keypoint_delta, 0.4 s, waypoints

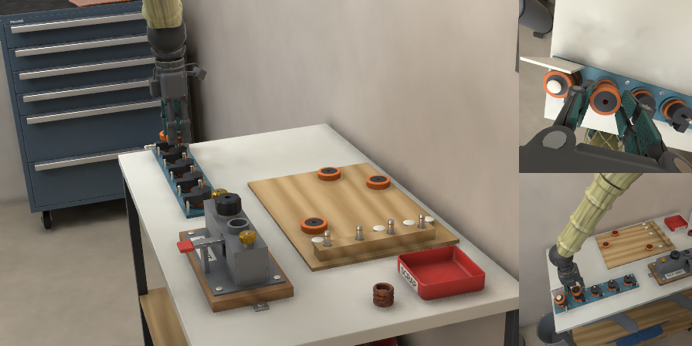R -223 605 1763, 0 100 0, 28 0 -96, 47. Camera 686, -2 38 93, 100 6 0

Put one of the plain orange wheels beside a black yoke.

R499503496503500492498500511
